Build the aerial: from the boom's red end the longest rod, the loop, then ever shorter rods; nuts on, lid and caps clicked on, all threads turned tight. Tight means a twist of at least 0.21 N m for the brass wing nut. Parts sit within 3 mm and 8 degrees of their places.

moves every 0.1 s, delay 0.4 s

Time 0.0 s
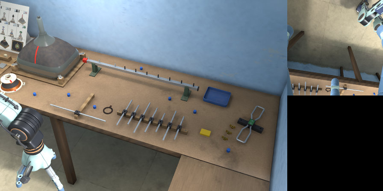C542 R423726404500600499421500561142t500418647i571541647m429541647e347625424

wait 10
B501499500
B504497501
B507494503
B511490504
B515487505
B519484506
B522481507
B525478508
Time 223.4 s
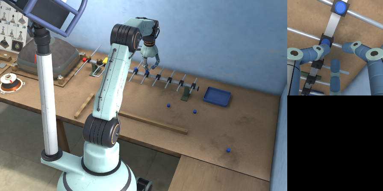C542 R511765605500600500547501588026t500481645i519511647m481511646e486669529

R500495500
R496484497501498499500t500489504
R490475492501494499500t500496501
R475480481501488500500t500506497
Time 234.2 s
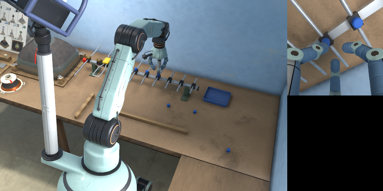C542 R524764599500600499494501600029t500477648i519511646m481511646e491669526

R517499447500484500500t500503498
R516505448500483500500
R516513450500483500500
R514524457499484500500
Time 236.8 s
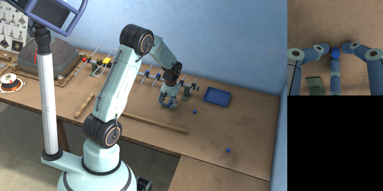C542 R537790557500600500445500584023t500481647i517510647m483510646e497662514

Rt500503498i497498498m503498498
Rt500506496i492495495m508495495
Rt500510494i487492492m513492492
R500495500i487492492m514492492
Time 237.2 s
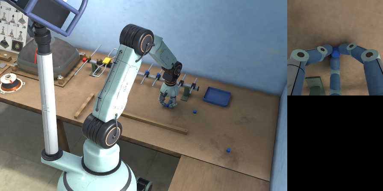C542 R537790557500600500445500584013t500486647i513508647m487508647e497662514

R500486500t500510495
R500475501m513493493
R500466501
R503459504500499500500
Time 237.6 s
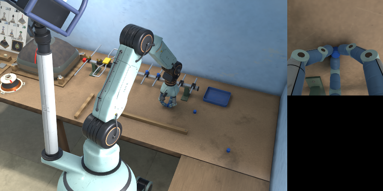C542 R537789557500600500445500584011t500487646i512507646m488507646e497661514

R508452510
R515456521
R523469532499499500500
R529484540
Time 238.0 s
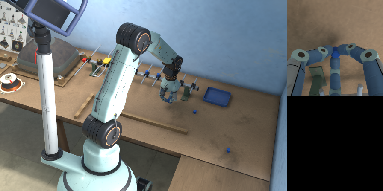C542 R537777558500600500445500583010t500487646i512506646m488507646e492656508

R530496542500499500500
R525505535
R516511523
R508511512
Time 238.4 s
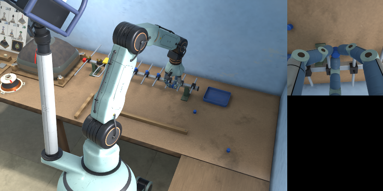C542 R544761566500600500444500583010t500487646i512506646m488507646e493657509

R503505504
hold
hold
R500502500
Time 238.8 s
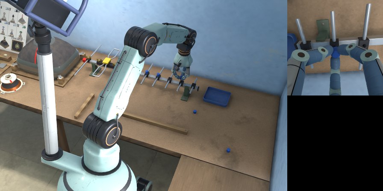C542 R554762581500600499443501582010t500487646i512506646m488507646e502668519

R500504500
R500506500
R500506500
R500505500i487494493m512492493
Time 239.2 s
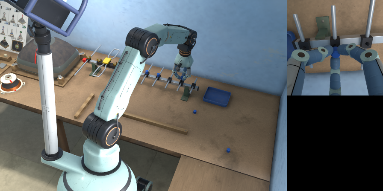C542 R555764582500600500443500582010t500487646i512506646m488507646e502669520

R500505500
R500505500
hold
hold
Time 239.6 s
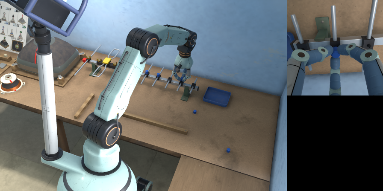C542 R555766582500600500443500582010t500487646i512506646m488507646e503670521

Ri488493493m512493493
Rt500505498i494496497m506497497
Rt500499500i501500500m500501500
Rt500498500i502501500m498501500
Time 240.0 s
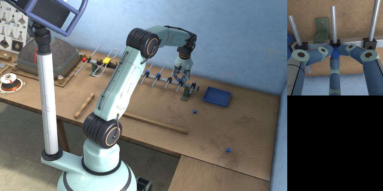C542 R555768582500600500443500582010t500487646i512507646m488506646e503670521

Rt500496500i503502500m496502500
Rt500492500i506504500m494504500
hold
Ri504502500
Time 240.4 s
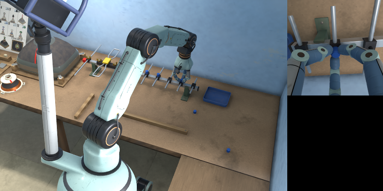C542 R555767582500600500443500582014t500486647i513508646m487507646e503670521

hold
hold
R500499500
R500493500
